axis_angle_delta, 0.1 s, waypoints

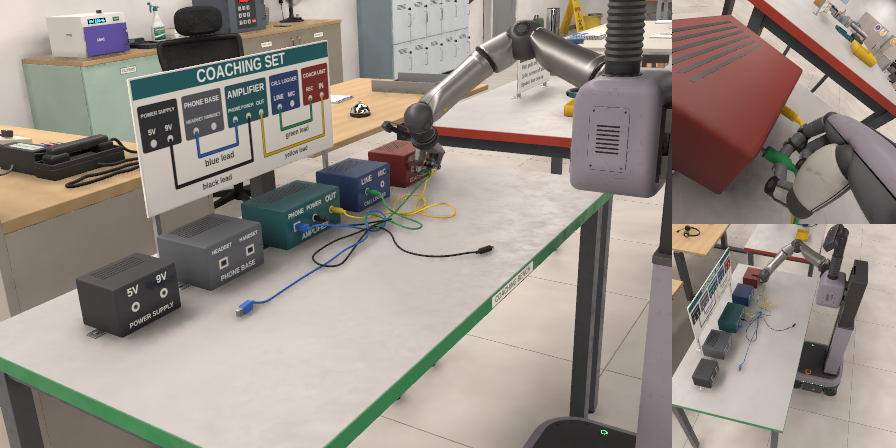R 553 -157 31, 26 -3 -97, -11 -99 0, 0, tips 14 30 89, 16 47 90, 4 34 54, -8 34 52. Base. Camera -310 1413 546, 55 -76 -34, -82 -57 -6

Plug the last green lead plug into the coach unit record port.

position: 1.4 0.5 0.0; rotation: 0.14 0.67 0.73 0.1; thumb: 0.5 2.5 -2.0; index: 0.6 -2.6 -2.4; middle: 0.0 -0.1 -0.1; ring: 0.0 0.0 0.0
base: 0.0 -0.1 0.0
